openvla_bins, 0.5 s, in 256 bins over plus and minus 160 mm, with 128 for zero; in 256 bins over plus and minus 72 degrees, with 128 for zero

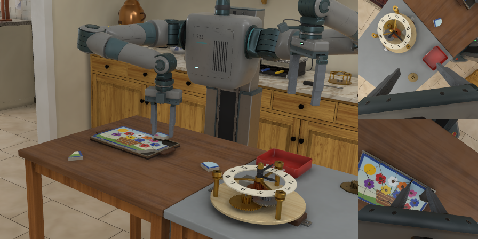R -61 48 1760, -4 95 30, 96 12 -25, 54. L 363 -71 1391, -4 96 29, -27 -29 92, 125. Base. Camera 607, 4 -96 -29

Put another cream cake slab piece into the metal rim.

128 129 128 128 128 128 99 128 128 128 128 128 128 250 128 128 128
